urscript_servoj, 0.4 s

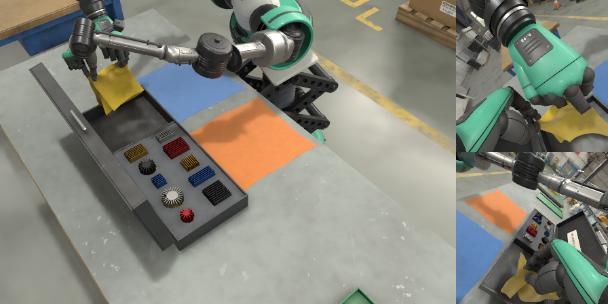R joints 119 1 -68 44 114 -92 -52, 580 90 201, -1 2 -100, -22 97 2, 0, tips 14 38 124, 24 50 125, 6 53 126, -10 43 56, -22 42 51. L joints 125 19 -84 38 121 -88 -52, 677 113 201, -1 1 -100, -24 97 1, 0, tips 15 -34 124, 24 -49 125, 5 -48 124, -10 -43 56, -22 -42 51. Torso joints 119. Base. Camera 700 1183 1003, -25 -60 -76, -91 41 -2
servoj([2.0720, 0.0191, -1.1857, 0.7692, 1.9905, -1.5981, -0.9084]) # right
rq_move(255) # right
set_thumb([0.014, 0.038, 0.124]) # right
set_index([0.024, 0.050, 0.125]) # right
set_middle([0.006, 0.053, 0.126]) # right
set_ring([-0.010, 0.043, 0.056]) # right
set_little([-0.022, 0.042, 0.051]) # right
servoj([2.1761, 0.3382, -1.4724, 0.6590, 2.1124, -1.5408, -0.9039]) # left
rq_move(255) # left
set_thumb([0.015, -0.034, 0.124]) # left
set_index([0.024, -0.049, 0.125]) # left
set_middle([0.005, -0.048, 0.124]) # left
set_ring([-0.010, -0.043, 0.056]) # left
set_little([-0.022, -0.042, 0.051]) # left
set_torso([0.119])
set_base([0.000, 0.000, 0.0000])

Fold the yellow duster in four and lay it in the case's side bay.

servoj([2.0207, 0.1705, -1.1559, 0.9306, 1.9846, -1.6222, -0.8952]) # right
set_thumb([0.019, 0.072, 0.107]) # right
set_index([0.019, 0.035, 0.117]) # right
set_middle([0.005, 0.035, 0.116]) # right
set_little([-0.021, 0.041, 0.051]) # right
servoj([2.1588, 0.2530, -1.4542, 0.6501, 2.0837, -1.4921, -0.8476]) # left
set_thumb([0.019, -0.070, 0.107]) # left
set_index([0.018, -0.032, 0.117]) # left
set_middle([0.004, -0.035, 0.116]) # left
set_ring([-0.010, -0.043, 0.055]) # left
set_little([-0.021, -0.041, 0.051]) # left
set_base([0.000, 0.000, 0.0002])
